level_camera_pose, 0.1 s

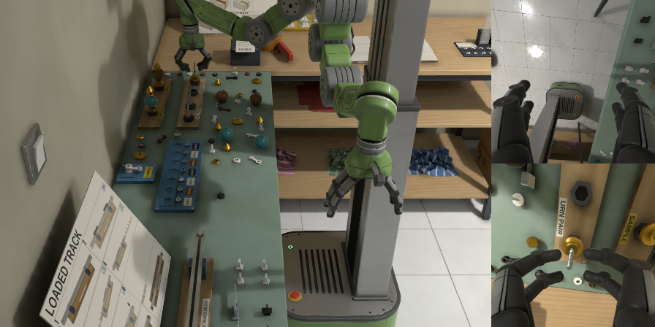R -201 953 2061, 2 100 -1, -98 1 -17, 29, tips 18 -23 130, 18 22 130, -18 22 130, -18 -22 130. L 252 806 1037, 0 100 0, -100 0 -7, 126, tips 18 74 147, 18 -74 147, -18 -74 147, -18 74 147. Base. Camera 1016, 0 56 83, 100 1 0
R450738765502600499402501483029t500500500i500500500m500500500r500500500 L563702509500600500400500493126t500500500i500500500m500500500r500500500 B500500500

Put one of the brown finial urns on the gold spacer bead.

R450738765500600500402500482029i500499500
